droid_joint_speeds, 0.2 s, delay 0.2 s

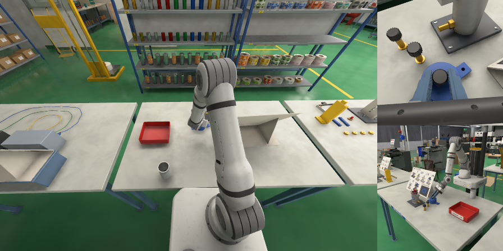R joints -15 41 122 -131 33 -18, 636 57 928, 68 -24 -69, -34 -94 0, 25. Torso joints 575. Base. Head 0 49. Camera 3 150 1604, 66 0 -75, 0 -100 0

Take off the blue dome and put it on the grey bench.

[0.00, 0.01, -0.01, 0.00, 0.00, 0.00, 0.63, 0.000, 0.000, 0.000, 0.00, 0.00, 0.00]
